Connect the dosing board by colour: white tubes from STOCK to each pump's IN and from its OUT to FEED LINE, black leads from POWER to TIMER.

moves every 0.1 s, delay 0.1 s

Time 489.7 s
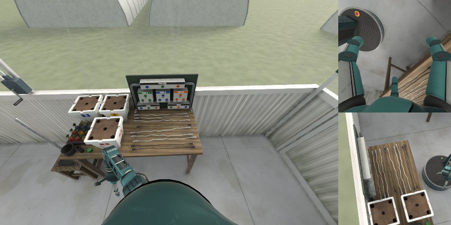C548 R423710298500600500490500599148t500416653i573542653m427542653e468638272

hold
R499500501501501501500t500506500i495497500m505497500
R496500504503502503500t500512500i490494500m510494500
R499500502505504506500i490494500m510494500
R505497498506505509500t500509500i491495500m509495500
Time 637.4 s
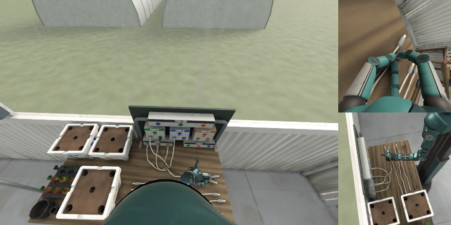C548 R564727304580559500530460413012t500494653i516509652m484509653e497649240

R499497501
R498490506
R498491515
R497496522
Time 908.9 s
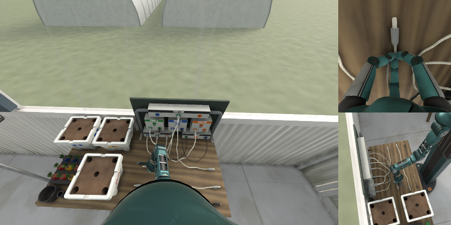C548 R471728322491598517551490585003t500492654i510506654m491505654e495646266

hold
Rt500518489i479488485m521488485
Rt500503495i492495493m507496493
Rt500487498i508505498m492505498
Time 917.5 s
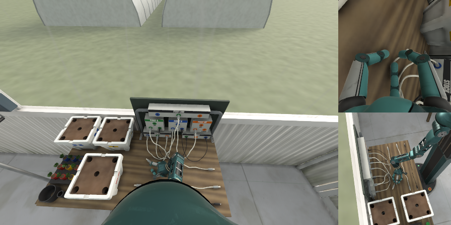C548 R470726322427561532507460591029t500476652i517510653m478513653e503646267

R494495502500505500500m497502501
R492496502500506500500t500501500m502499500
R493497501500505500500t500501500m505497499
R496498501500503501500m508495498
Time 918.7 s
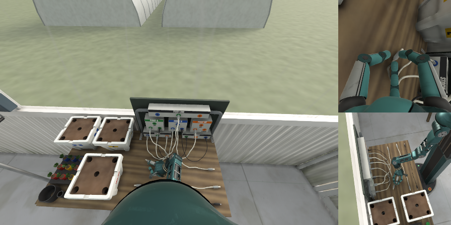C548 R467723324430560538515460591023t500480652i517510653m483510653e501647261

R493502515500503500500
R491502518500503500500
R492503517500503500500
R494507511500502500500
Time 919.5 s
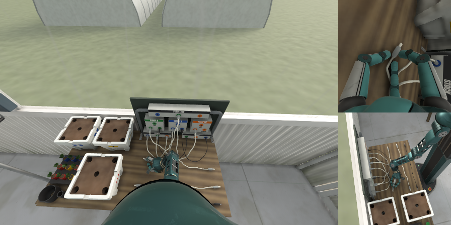C548 R462727332432560542520460590023t500480652i517510653m483510653e501644272

hold
Rt500498501
Rm499501500
R499503500499500498500t500497501
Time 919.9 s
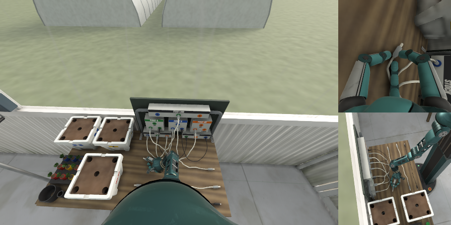C548 R462728332432560542520460589022t500482652i517510653m484509652e501644273

R495500503496498494500m498501500
R491497507494495491500t500496502
R488498509496495494500m498501501
R488500508
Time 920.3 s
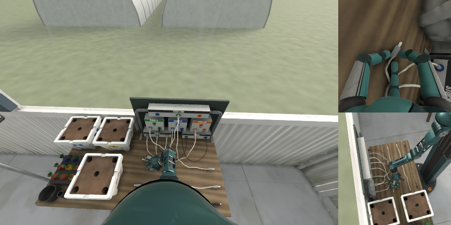C548 R460727334436568536513463592024t500479653i517510653m482510652e499643275

R493503504t500500501
R498505500t500499500m501500500
hold
hold
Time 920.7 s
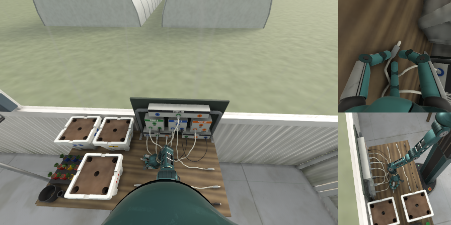C548 R457727336436568535512464592023t500481652i517510653m482510652e497641280

R500504500
hold
Rt500497502
R500503500t500496502
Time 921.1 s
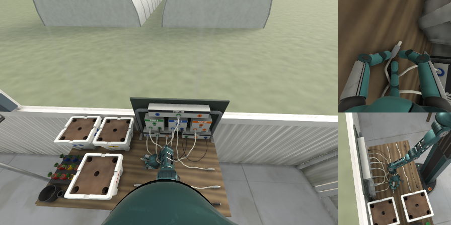C548 R457728336436568535512464593022t500481651i517510653m483510652e498641280

R496502500502500503500
R493500501503500505500
R491500502502500504500t500495502
R490501501t500496502
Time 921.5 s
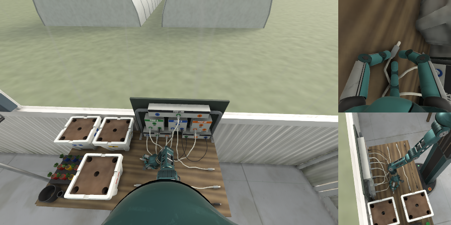C548 R455727336433564536513462592023t500480652i517510653m483510652e498641280

R494503500
R498504499
R499504500
R499504500t500495502
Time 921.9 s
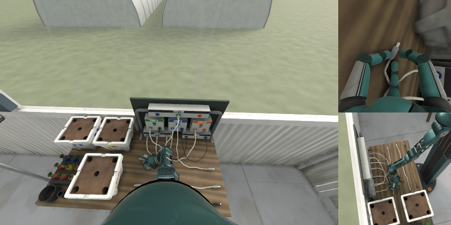C548 R453727336432563537513462591023t500481652i517510653m483510652e497640283

hold
hold
R494502500t500494502
R490501500
R490501500
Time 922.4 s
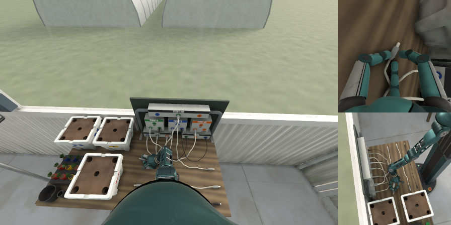C548 R453727336432564536513462591023t500481652i517510653m483510652e496640283

R494502500
R497503500
R498504500
hold
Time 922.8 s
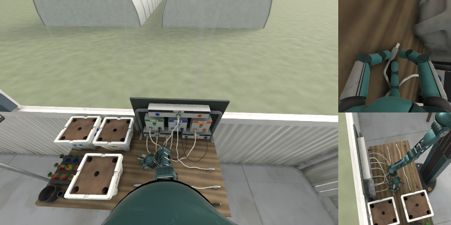C548 R450727337432564536513462591023t500480652i517510653m482510653e495640283

hold
R498499500t500494503
R498493500
R499490499500500499500t500495502
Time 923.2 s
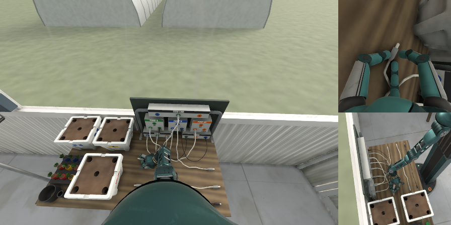C548 R450727337432564536513462591024t500479653i517510653m483510653e495640283

R499490499499500498500t500501499
R496494500499499498500t500504498
R493498501t500505498
R495500501500500500500
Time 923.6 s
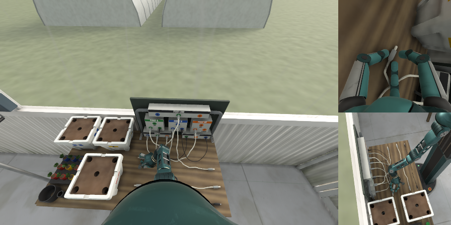C548 R449723336434566535512463592026t500477654i517510653m482510653e495642278

R498500501
hold
hold
R498497502499501498500
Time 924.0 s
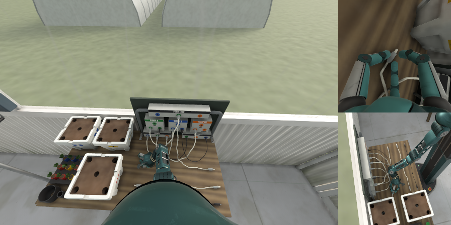C548 R448723336434566535512463592024t500480653i517510653m482510653e495642278

R496494506498502497500
R495497507
R496501507
R498501505
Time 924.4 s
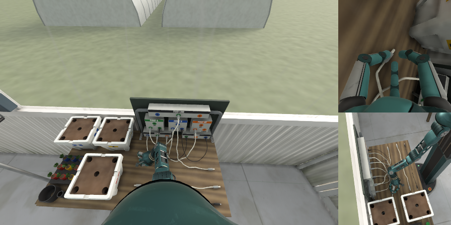C548 R446722338436569535512464592024t500480653i517510653m482510653e493641279

hold
hold
hold
hold
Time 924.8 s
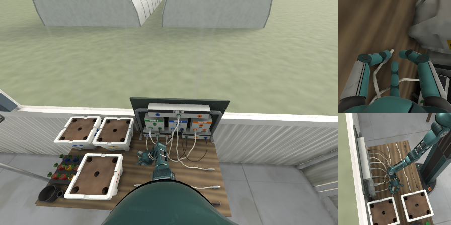C548 R446722340436568535512464592024t500480653i517510653m482510653e493640281

R500503499501501500500
R501506497501501501500
R501507497
R501507499
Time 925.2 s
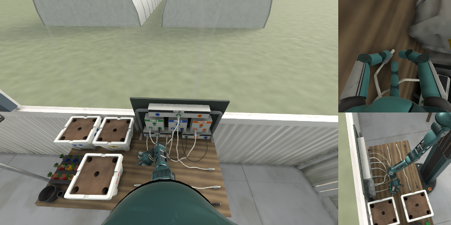C548 R446724339436568536513463592024t500480653i517510653m482510653e493641280

hold
hold
hold
hold
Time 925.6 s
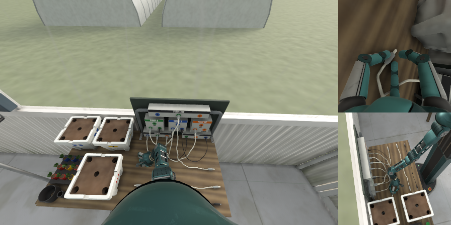C548 R446725339436568536514463592024t500480653i517510653m482510653e493640282

R502503499500501500500
R503506498500502500500
R502507499
R501507499
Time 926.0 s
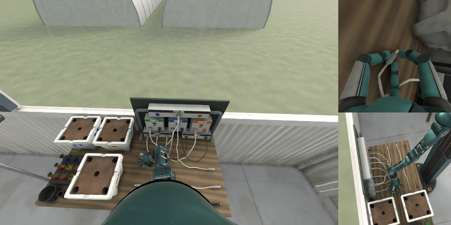C548 R447727338437568538515463592023t500480653i517510653m482510653e493640282

hold
Rt500498501
Rt500497501
hold
Rt500496502
R502502500500501500500
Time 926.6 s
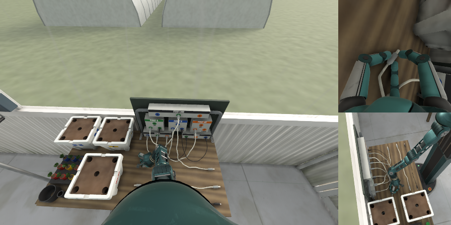C548 R447728339436567538515463592021t500482651i517510653m483510652e493639284

R503500499500502500500
R503502499500502499500t500495502
R502504499
R501504499
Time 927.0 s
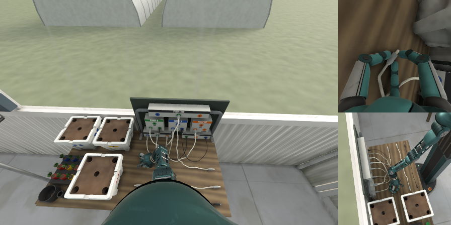C548 R448727338437567539517463591023t500481652i517510653m483510653e494640282

hold
Rt500495502
Rt500494502
R501503499
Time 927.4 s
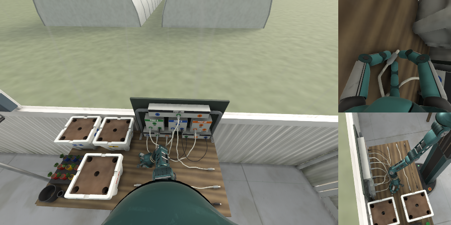C548 R448727339437567539517463591022t500481652i517510653m483510652e494640282

R501498499499501499500
R501491499499502499500t500494502
R500486500
R500486500t500502499
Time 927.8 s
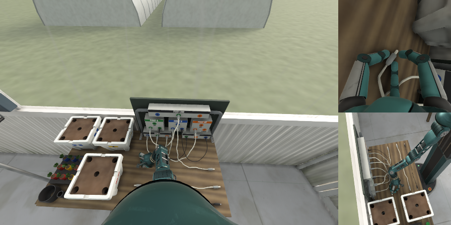C548 R448726338438568540519464591026t500476654i517510653m483510653e494642278

R501492499t500504499
R502498500
R501505500
R500510500
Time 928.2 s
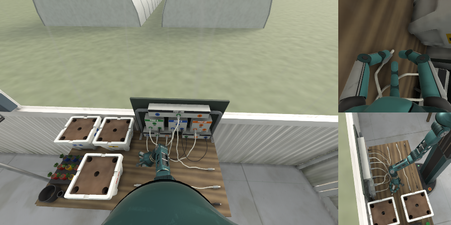C548 R449722338438568540519463591024t500479653i517510653m483510653e495643275

R500511500
R500510500
R500509500
R500507500
